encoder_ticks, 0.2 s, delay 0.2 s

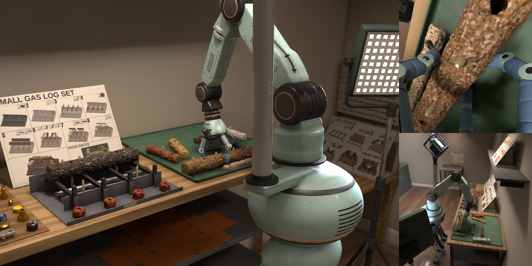R joints 4 36 118 0 38 -2, 348 -26 25, -30 1 -95, 95 -4 -30, 64, tips 0 -44 146, 32 20 146, -31 20 146. Torso joints 317. Base. Camera -848 1095 636, 73 -62 -30, -64 -77 3
2092,2461,3393,2045,2486,2031,64,0,-44,146,32,20,146,-31,20,146,317,0,0,2048

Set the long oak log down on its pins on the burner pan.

2090,2433,3397,2046,2510,2031,41,0,-26,143,18,10,142,-17,10,142,317,0,0,2048
